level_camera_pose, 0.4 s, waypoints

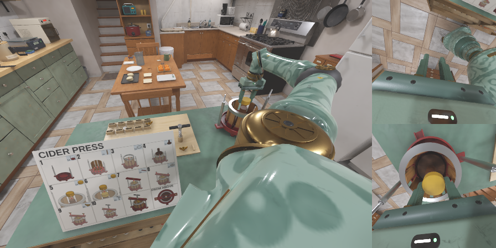R 324 391 625, -3 100 -1, -99 -3 -12, 50. L -419 239 -129, 0 100 -1, 96 0 28, 26. Base. Head -58 42. Camera 589, 0 67 74, 100 0 0
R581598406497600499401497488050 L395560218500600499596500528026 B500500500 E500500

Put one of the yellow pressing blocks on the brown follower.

R583604408498600500401498489040
